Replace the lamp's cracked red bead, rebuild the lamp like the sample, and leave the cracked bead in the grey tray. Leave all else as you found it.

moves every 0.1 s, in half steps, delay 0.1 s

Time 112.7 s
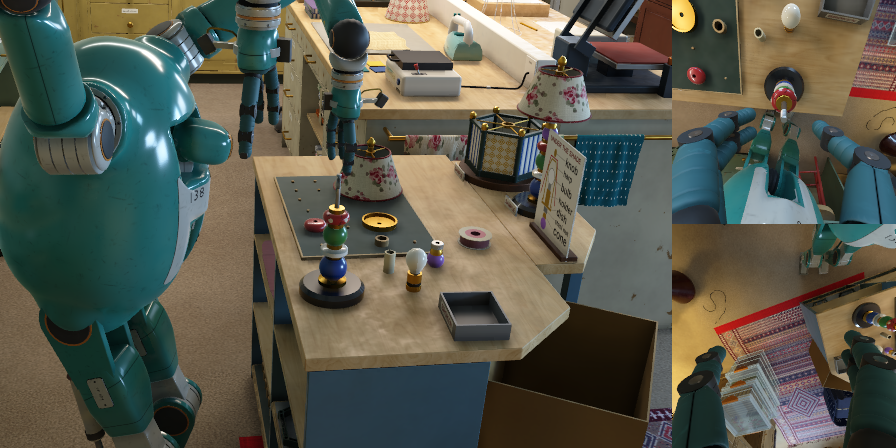C525 R478600544500600500511500599127t500425646i512574647m488574647e406548527 L512648645500600500520500402062t500540646i512461647m488461647e490570714

hold
hold
hold
hold
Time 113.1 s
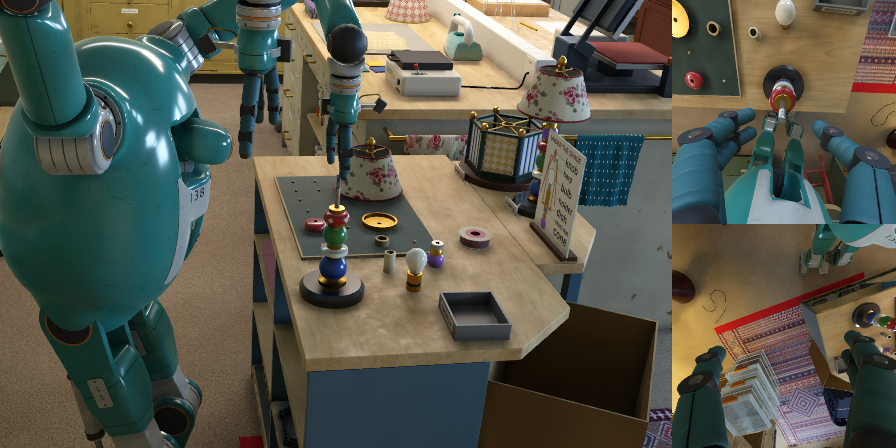C525 R478599544500600500511500599127t500425646i512574647m488574647e406548527 L512649644500600500516500401062t500540646i512461647m488461647e491571713

L501514503
L500530504
L498544504
L499552502e512518493
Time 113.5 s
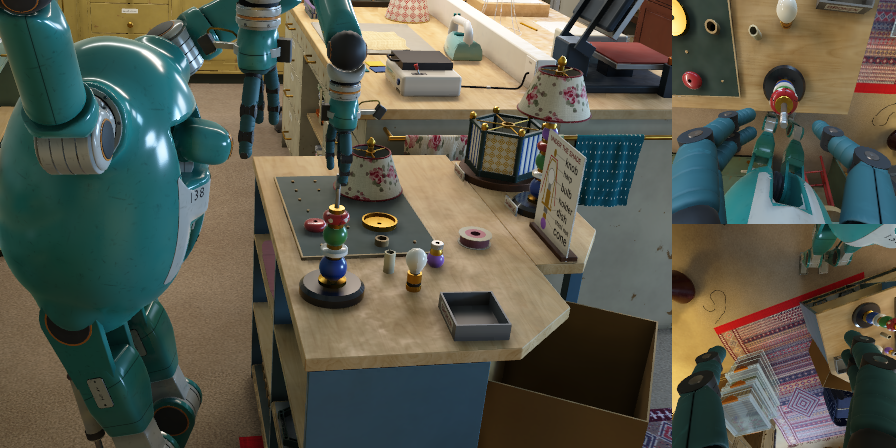C525 R479600544499600500511500599127t500425646i512574647m488574647e406548527 L512653645500600500516500401062t500540646i512461647m488461647e492572714

L499558502e513520491
L500558500e516524490
L500558500e516526490
L500558500e516528490
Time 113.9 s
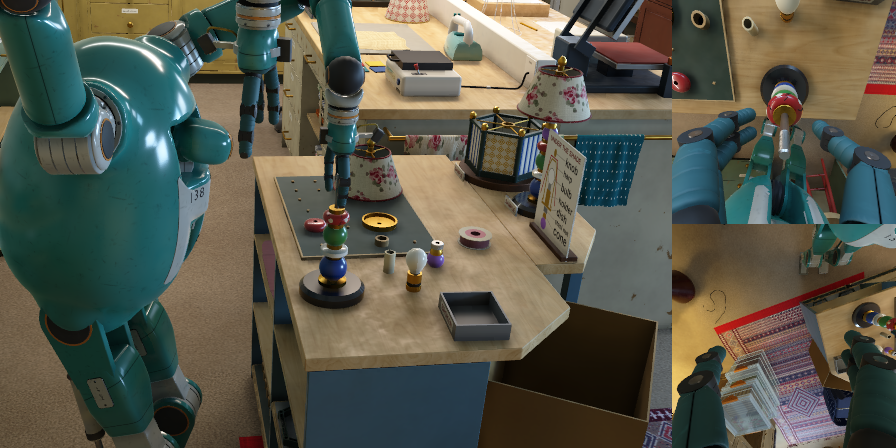C525 R479600544500600500511500599127t500425646i512574647m488574647e406548527 L512666645500600500516500401062t500540646i512461647m488461647e495577712

L500546500500500500500e512522494
L500536500t500496500i500504500m500504500e510518494
L500518500t500495500i500505500m500505500e504508495
L500504500t500495500m500505500
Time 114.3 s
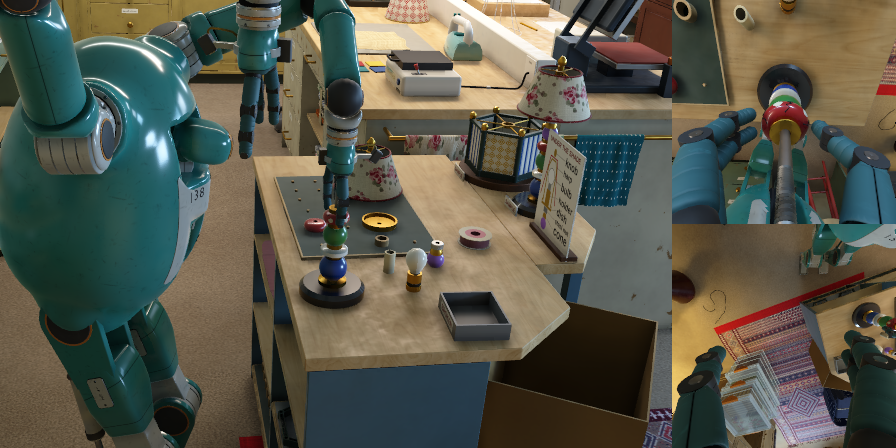C525 R479600544499600500511500599127t500425646i512574647m488574647e406548527 L512675645500600500516501401059t500539646i512463647m488463647e498582710

Lt500495500i500506500m500505500
Lt500494500i500506500m500505500
Lt500499500i500506500m500505500
Li500506500m500505500
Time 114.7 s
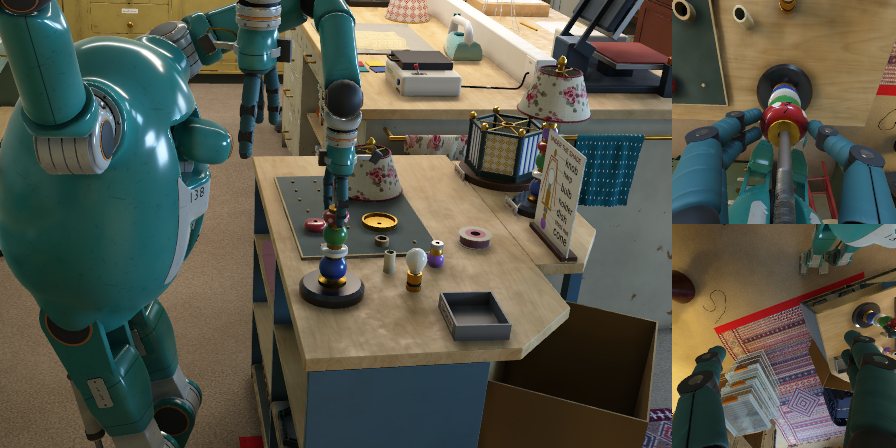C525 R479600544500600500511500599127t500425646i512574647m488574647e406548527 L512675645500600500516500401049t500534646i512469647m488469647e498582710

Lt500496499i500503499m500502500
Lt500489498i500505499m500504499
Lt500484496i500508497m500507498
Lt500483496i500510497m500509498
Li500511497m500510498
hold
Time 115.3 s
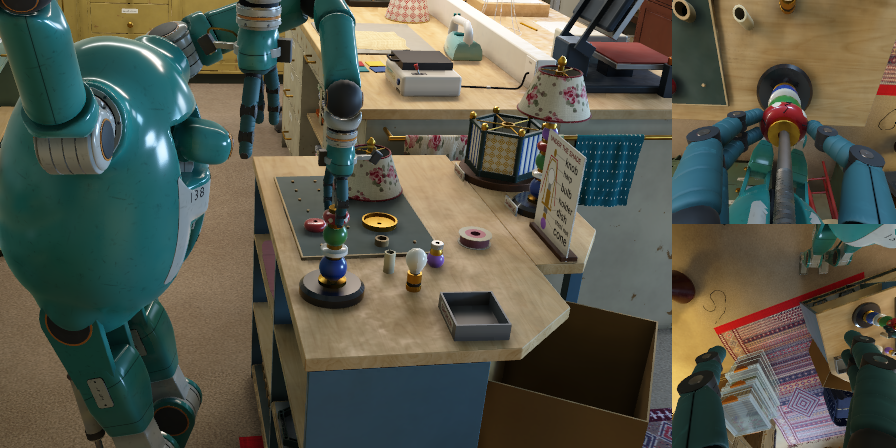C525 R479600544500600500511500599127t500425646i512574647m488574647e406548527 L512675645500600500516500401046t500533646i512470647m488470647e498582710

hold
L500482500
L500462500
L500442500
L500430500
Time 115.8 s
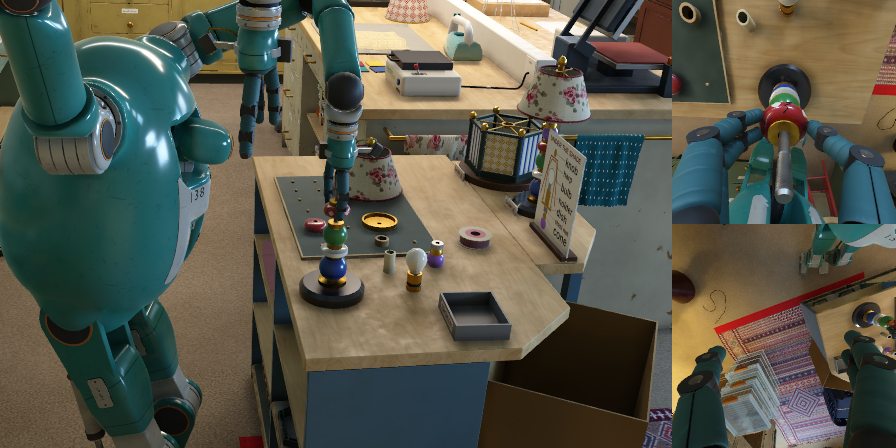C525 R479599544500600500511500599127t500425646i512574647m488574647e406548527 L512668645500600500516500401046t500533646i512470647m488471647e496579711

L502424501
L502422501
L500422500e479464508
L503426499e479466503
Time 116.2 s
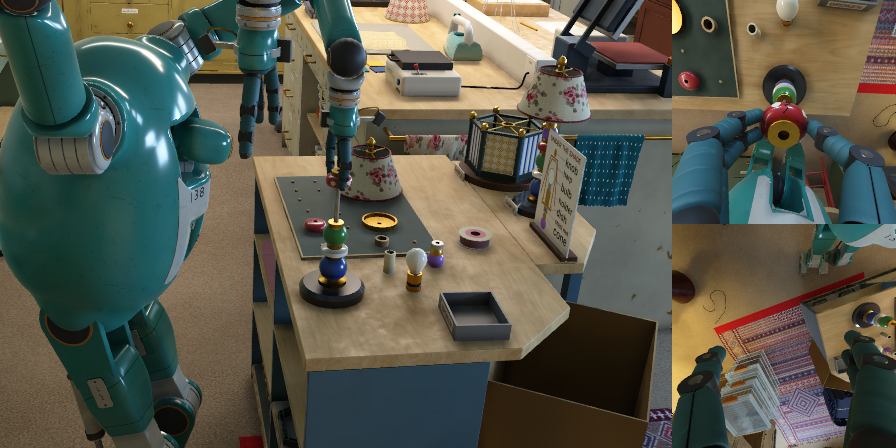C525 R479599544500600500511500599127t500425646i512574647m488574647e406548527 L512652645500600500516500401046t500533646i512470647m488470647e491572714

L512436494
L521450488
L529478485
L534492485
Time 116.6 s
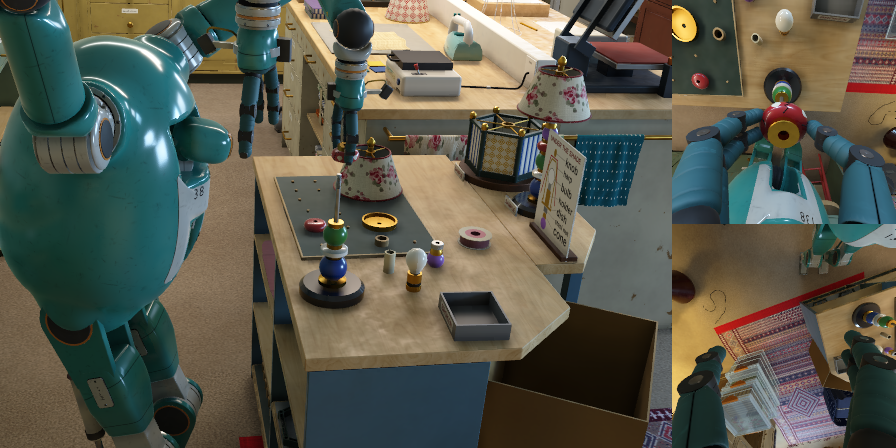C525 R478600544499600500511500599127t500425646i512574647m488574647e406547527 L515641643500600500516500401045t500533646i512470647m488470647e490568713

L520498490
L506500496
hold
hold
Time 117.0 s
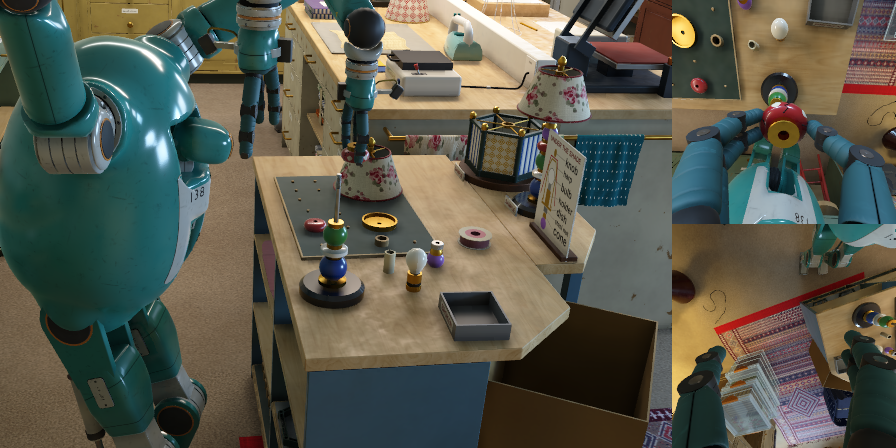C525 R479600544500600500511500599127t500425646i512574647m488574647e406547527 L518641641500600500516501401045t500533646i512470647m488470647e491569710

L500500500 B500499499
B503495492
B508488478
B514479463
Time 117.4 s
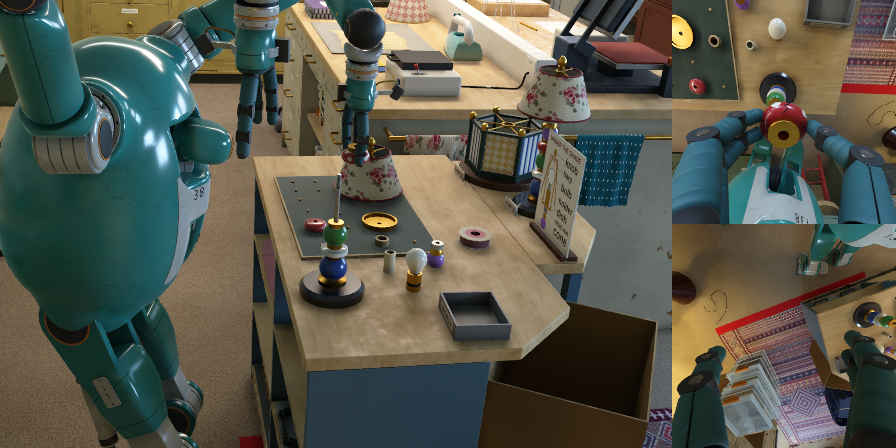C525 R477599542500600500513500599127t500425646i512574647m488574647e405547526 L519641639500600500514500401045t500533646i512470647m488470647e492569708

B517473452
B518470448
B518471450
B515476457
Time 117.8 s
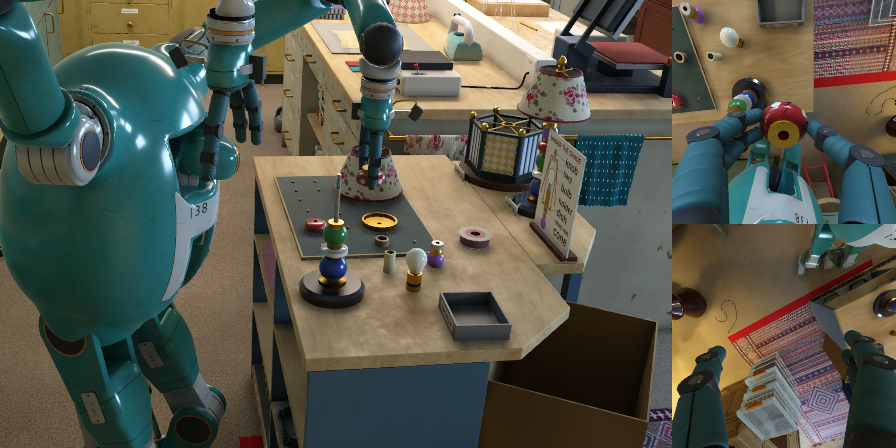C525 R470600520499600500527500596127t500425646i512574647m488574647e397548517 L525641610500600501500501400045t500533646i512470647m488470647e507569686

B511483469
B505492484
hold
hold
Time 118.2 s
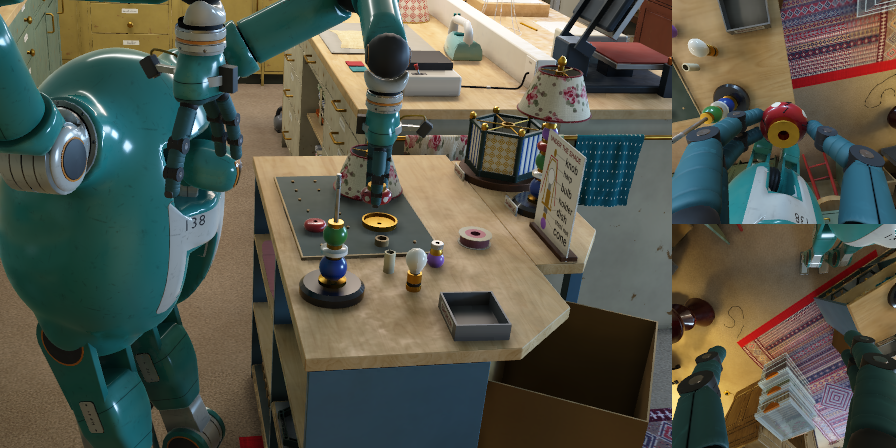C525 R464600508500600501535499594127t500425646i512574647m488574647e390548510 L526641594500600501492501400045t500533646i512470647m488470647e516569667

hold
hold
hold
hold
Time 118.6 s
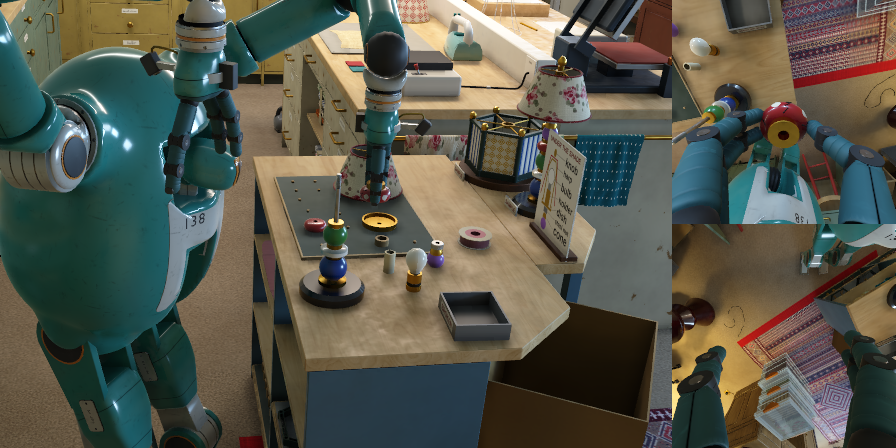C525 R464600509500600500534500594127t500425646i512574647m488574647e390547511 L526641595500600501492501400045t500533646i512470647m488470647e516569668

hold
L502490502
L507486504500498500500
L519500508500496500500
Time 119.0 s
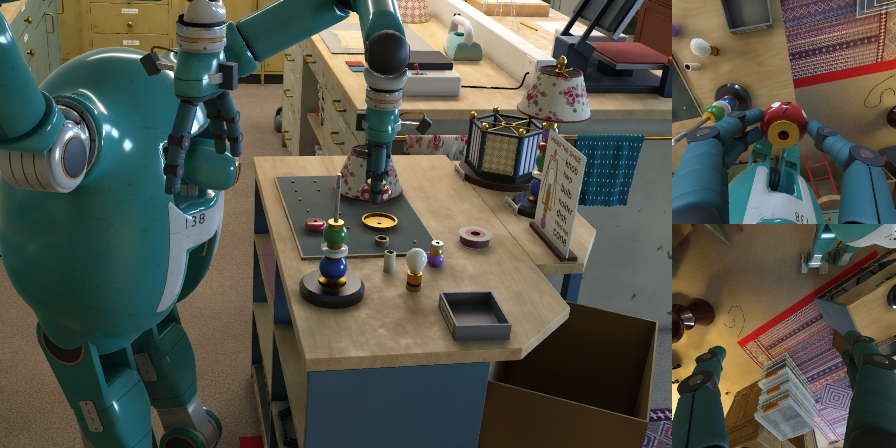C525 R464599510500600500534500594127t500425646i512574647m488574647e390547511 L526640595500600500493500400045t500533646i512470647m488470647e516569668

L532522515500496500500
L548546524500494500500
L561562531500492500500
L569572533500492500500
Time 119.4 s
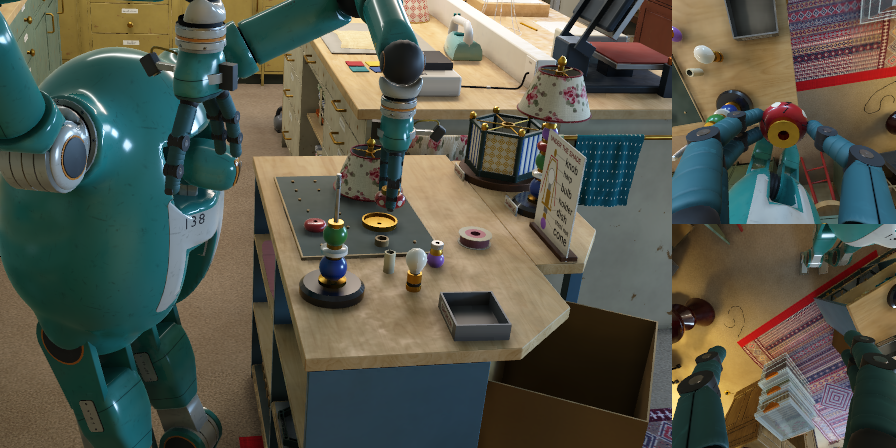C525 R464600510500600500534500594127t500425646i512574647m488574647e390547510 L535646599500600501497501400045t500533646i512470647m488470647e517572670

L572576535500492500500
L574576536500492498500
L574576536500492498500e516542503
L572576535498494500500e515544499
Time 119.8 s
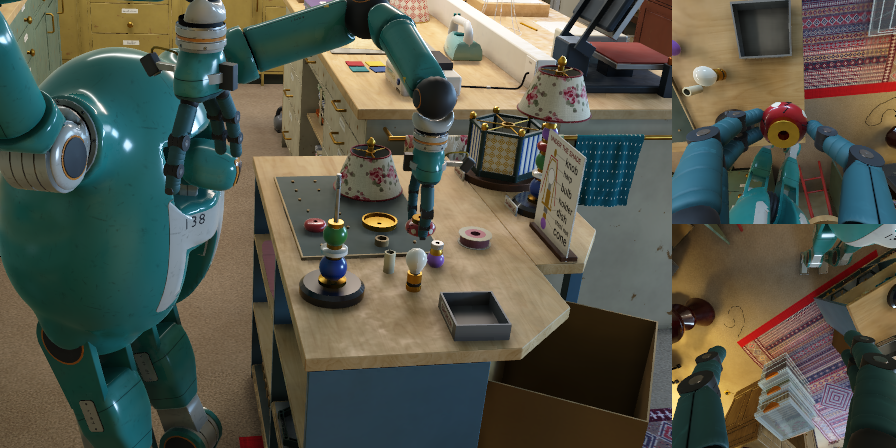C525 R464600510500600500534500594127t500425646i512574647m488574647e390547510 L551663607500600501503501400045t500533646i512470647m488470647e521583673

L572578535500494500500
L574576536500492498500
L572578537500492498500
L572576537500492498500
